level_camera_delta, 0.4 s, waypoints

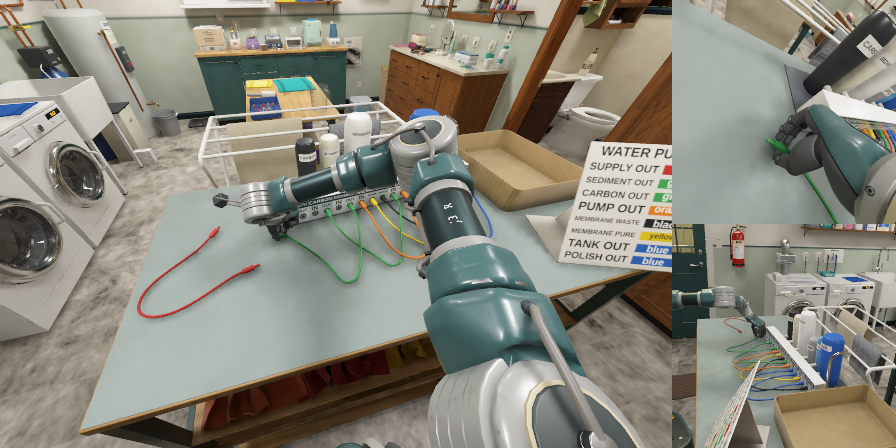R -162 504 498, -6 100 1, 18 0 98, 16, tips 15 32 124, 24 63 125, 6 62 125, -10 40 66, -21 39 60. Base. Head -36 43. Camera 1378, 0 68 73, 100 0 0

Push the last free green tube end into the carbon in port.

R500504500499500500484t500504500i500494500m500496501r500500499l500500500 B500500500 E500500
